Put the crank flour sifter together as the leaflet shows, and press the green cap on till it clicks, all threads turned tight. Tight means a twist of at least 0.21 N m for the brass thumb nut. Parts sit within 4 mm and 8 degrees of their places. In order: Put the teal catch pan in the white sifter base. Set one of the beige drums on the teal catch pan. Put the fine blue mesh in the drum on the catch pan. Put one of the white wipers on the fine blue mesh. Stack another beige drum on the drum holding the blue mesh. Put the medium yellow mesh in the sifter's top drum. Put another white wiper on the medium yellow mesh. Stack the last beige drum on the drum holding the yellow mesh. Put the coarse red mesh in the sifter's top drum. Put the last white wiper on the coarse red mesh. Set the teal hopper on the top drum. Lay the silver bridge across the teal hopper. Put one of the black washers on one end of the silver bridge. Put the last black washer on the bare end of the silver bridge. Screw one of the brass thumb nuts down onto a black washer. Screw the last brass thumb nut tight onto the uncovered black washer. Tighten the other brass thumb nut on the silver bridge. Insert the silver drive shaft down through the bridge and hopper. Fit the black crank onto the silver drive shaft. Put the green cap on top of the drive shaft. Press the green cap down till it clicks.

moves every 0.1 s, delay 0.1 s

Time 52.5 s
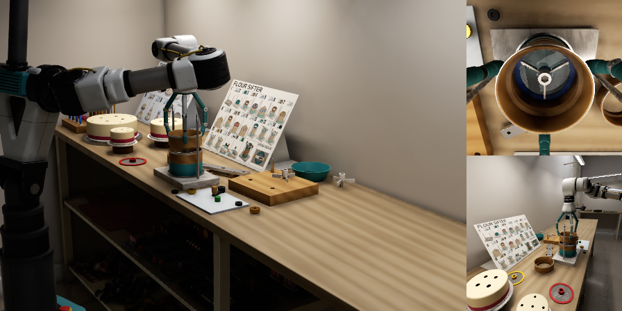C516 R462635784500600500495500600105t500441699i552530700m450530699e484566695

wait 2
R499502500
R499507500
R499510500
R499510500
R498508500
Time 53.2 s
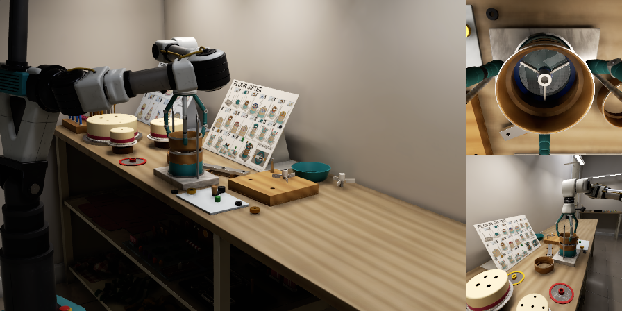C516 R462637784500600500495500600105t500441699i552530700m450530699e484567695

R498507500
hold
hold
Ri477488498m522488498
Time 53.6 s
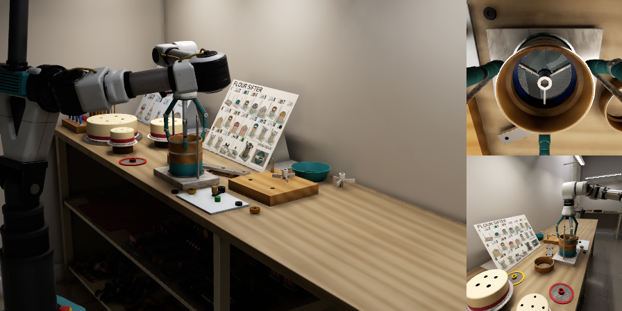C516 R462640784500600500495500600105t500441699i552530699m450530699e485568695

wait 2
Rt500508500i489494500m511494500
Rt500499500i500499500m500500501
Ri501500500m499500500
Rt500499500i501501500m499501500
Rt500498500i501501500m499501500
Rt500497500i502501500m498501500
Rt500493500i506503500m494503500
Ri505502500
